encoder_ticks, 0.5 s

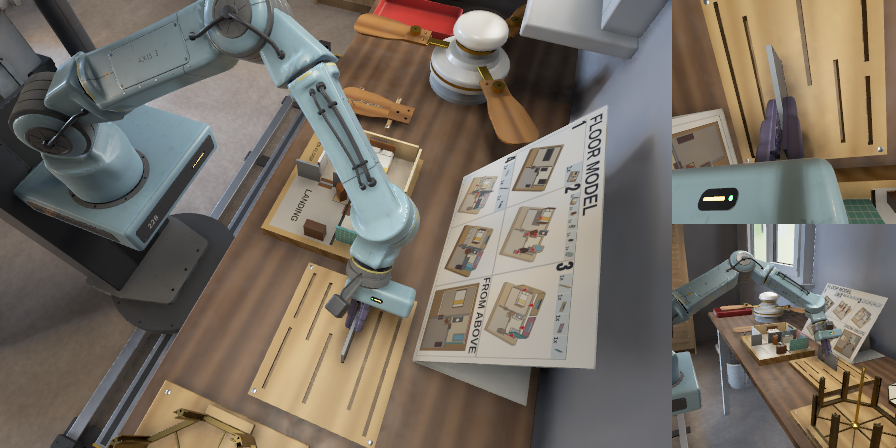R joints -26 62 -49 83 -6 53 -111, 660 -115 68, 0 -58 -81, -100 0 -1, 4. Torso joints 448. Base. Camera 694 -287 688, -18 47 -87, 93 36 0
1748,2748,1491,2994,1984,2646,783,4,448,0,0,2048

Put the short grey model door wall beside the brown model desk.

1707,2651,1443,2980,1912,2773,719,0,448,0,0,2048
